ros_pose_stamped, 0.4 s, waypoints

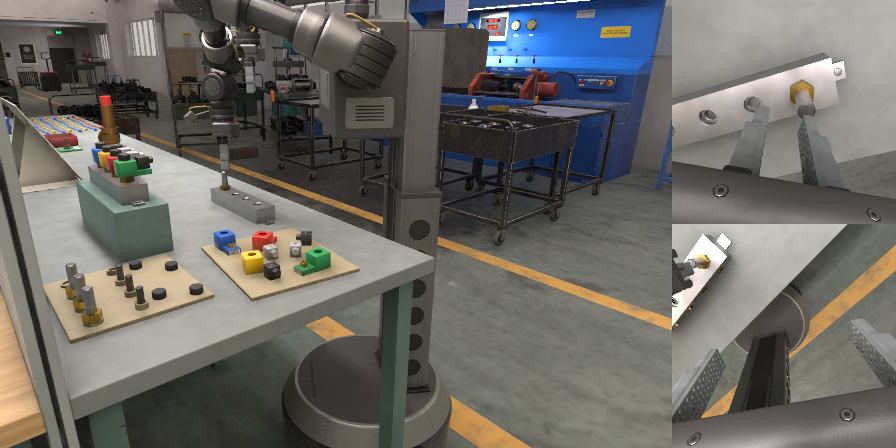R 334 -195 1163, 0 0 -100, 0 -100 0, 110. L 409 -28 968, 1 0 -100, 4 -100 0, 27. Base. Camera 269 1306 1253, -12 -94 -33, -99 13 0
right_pose: {position: {x: 0.3339, y: -0.1948, z: 1.1628}, orientation: {x: -1.000, y: 0.000, z: -0.001, w: 0.002}}
right_gripper: {position: 0.1100}
left_pose: {position: {x: 0.4094, y: -0.0275, z: 0.9681}, orientation: {x: 1.000, y: 0.019, z: 0.003, w: 0.000}}
left_gripper: {position: 0.0269}
base: {forward: 0.0000, left: 0.0000, turn_left: 0.000}

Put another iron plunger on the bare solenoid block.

right_pose: {position: {x: 0.3344, y: -0.1938, z: 1.1628}, orientation: {x: -1.000, y: 0.000, z: -0.001, w: 0.001}}
left_pose: {position: {x: 0.3822, y: 0.1145, z: 0.9618}, orientation: {x: 0.965, y: 0.261, z: 0.001, w: -0.001}}
